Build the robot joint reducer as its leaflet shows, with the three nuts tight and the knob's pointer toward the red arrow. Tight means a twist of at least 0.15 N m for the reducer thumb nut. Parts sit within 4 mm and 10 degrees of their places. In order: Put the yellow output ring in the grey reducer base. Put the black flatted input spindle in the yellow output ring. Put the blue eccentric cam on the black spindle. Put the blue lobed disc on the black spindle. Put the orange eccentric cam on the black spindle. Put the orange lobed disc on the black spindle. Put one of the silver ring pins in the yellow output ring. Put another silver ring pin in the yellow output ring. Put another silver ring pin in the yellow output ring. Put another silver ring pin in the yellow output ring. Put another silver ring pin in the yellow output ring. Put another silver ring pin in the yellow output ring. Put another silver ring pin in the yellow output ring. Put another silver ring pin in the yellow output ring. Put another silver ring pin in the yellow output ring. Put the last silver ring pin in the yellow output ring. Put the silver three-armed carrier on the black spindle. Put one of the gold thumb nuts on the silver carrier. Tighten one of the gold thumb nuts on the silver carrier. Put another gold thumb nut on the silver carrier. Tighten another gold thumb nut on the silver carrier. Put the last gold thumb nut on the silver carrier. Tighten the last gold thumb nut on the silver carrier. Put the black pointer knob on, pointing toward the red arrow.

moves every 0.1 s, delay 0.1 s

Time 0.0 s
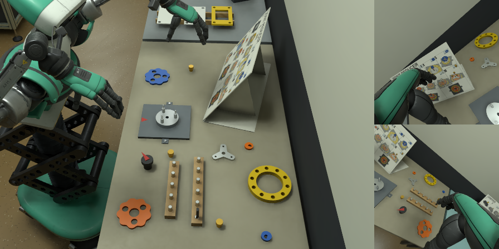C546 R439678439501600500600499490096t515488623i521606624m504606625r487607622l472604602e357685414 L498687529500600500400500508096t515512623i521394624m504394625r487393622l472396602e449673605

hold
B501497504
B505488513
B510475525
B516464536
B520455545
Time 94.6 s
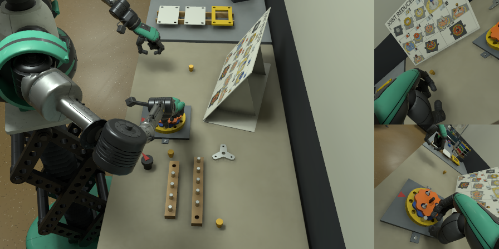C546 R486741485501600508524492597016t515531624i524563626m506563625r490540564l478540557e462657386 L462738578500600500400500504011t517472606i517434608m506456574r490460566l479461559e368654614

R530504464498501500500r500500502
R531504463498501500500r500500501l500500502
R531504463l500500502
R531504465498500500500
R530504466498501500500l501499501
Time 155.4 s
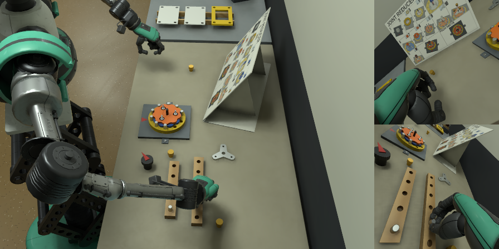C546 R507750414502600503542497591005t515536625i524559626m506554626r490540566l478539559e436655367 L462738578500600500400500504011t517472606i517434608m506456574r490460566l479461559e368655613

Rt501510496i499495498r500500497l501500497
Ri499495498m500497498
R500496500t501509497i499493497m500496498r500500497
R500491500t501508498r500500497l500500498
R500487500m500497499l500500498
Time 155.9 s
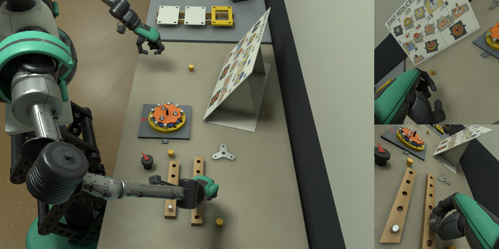C546 R507749414502600503542497591001t515539624i525558625m506553625r490540562l479539556e435654367 L462738578500600500400500504011t517472606i517434608m506456574r490460566l479461559e368655613

R500485502i498493498r500500497l500501498
R499487509
R498490519m500498499r500501497l500501498
R496493533
R494496545
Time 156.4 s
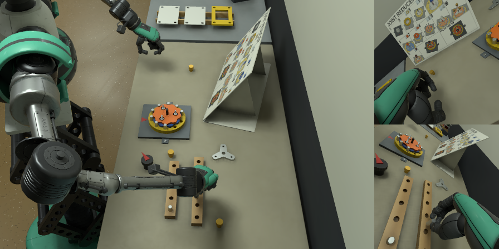C546 R506743422502600503542497590002t515539624i524558626m506553625r490541558l479540553e434653366 L462738577500600500400500504011t517472606i517434608m506456574r490460566l479461559e368655613

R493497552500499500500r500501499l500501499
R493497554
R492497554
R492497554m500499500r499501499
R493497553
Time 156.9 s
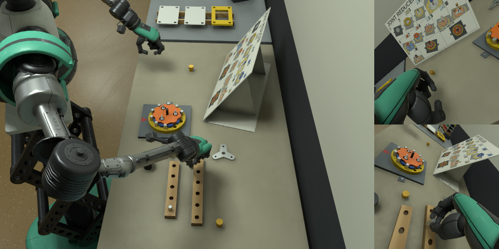C546 R502742450501600502542497591002t515539624i524558626m506553625r490542557l478541552e444657371 L462738578500600500400500504011t517472606i517434608m506456574r490460566l479461559e368655613

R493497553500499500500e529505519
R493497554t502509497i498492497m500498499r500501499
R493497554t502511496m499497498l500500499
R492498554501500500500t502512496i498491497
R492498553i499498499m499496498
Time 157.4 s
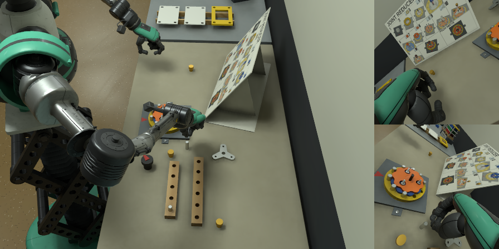C546 R499741480501600502540498591000t516544623i523553624m506552624r490543556l478542551e460661384 L462738578500600500400500504011t517472606i517434608m506456574r490460566l479461559e368655613

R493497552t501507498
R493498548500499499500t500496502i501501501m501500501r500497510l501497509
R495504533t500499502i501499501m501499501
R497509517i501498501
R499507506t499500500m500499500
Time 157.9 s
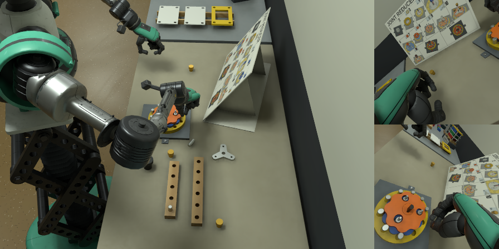C546 R496741500501600502539498592000t516542625i524554625m506552625r490540565l479538559e469667398 L462738578500600500400500504011t517472606i517434608m506456574r490460566l479461559e368655613

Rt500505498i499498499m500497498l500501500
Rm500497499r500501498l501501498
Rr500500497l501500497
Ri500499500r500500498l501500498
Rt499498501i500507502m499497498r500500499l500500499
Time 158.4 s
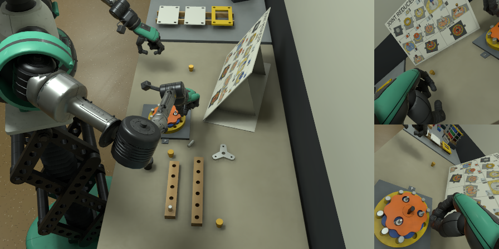C546 R496743501502600502539497592000t516543624i524553625m507551626r490540563l479539557e470668399 L462738578500600500400500504011t517472606i517434608m506456574r490460566l479461559e368655613

Rt499481503i500522504m498488484
Rt498464503i495540502m498486467r500500501l500500501
Rt498458500i493538499m500494457r500500502l500500502
Rt502468497i494529495m501504466
Rt501477495i495515495r500500502l500500502
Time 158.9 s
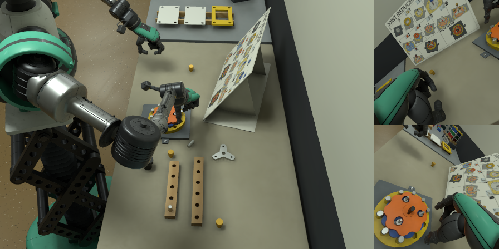C546 R496743501502600502539497592053t514501626i518597627m505540580r490540565l479539559e470668399 L462738578500600500400500504011t517472606i517434608m506456574r490460566l479461559e368655613

hold
hold
hold
R500499497501495498500t500509501i500497500
R501499493502489494500t500515501i500491500e498492493
